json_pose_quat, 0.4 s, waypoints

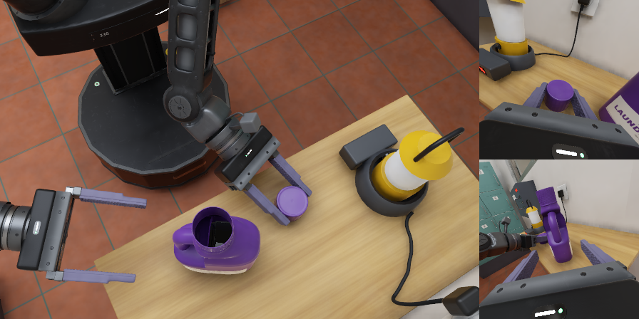R 636 -192 101, 52 81 -25, 84 -55 -3, 100. L 697 72 24, 84 33 -44, 37 -93 0, 57. Camera 793 -115 687, -30 20 -93, 49 87 3
{"right": {"position": [0.636, -0.192, 0.101], "rotation": [0.302, -0.700, -0.368, -0.533], "gripper": 0.100}, "left": {"position": [0.697, 0.072, 0.024], "rotation": [0.100, -0.833, -0.157, -0.520], "gripper": 0.057}}

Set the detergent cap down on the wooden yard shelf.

{"right": {"position": [0.635, -0.191, 0.102]}, "left": {"position": [0.697, 0.071, 0.024], "rotation": [0.100, -0.834, -0.157, -0.520], "gripper": 0.076}}
